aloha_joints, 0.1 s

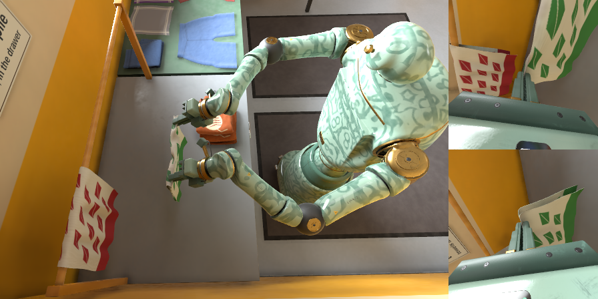R joints 98 3 -83 60 59 -82 1, 738 -15 1110, 83 -5 -55, -55 4 -84, 3. L joints 81 26 -54 76 55 -77 -30, 752 192 1108, 84 -5 -55, -55 3 -84, 2. Torso joints 312. Base. Camera 604 462 1896, -3 -41 -91, -100 8 -1
[1.410, 0.454, -0.945, 1.327, 0.953, -1.346, -0.524, 0.02, 1.707, 0.055, -1.449, 1.055, 1.026, -1.432, 0.025, 0.02, 0.312, 0.000, 0.000, 0.000]

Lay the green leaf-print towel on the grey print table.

[1.387, 0.447, -0.955, 1.273, 0.907, -1.260, -0.564, 0.00, 1.679, 0.011, -1.471, 0.968, 0.970, -1.355, 0.001, 0.00, 0.312, 0.000, 0.000, 0.000]
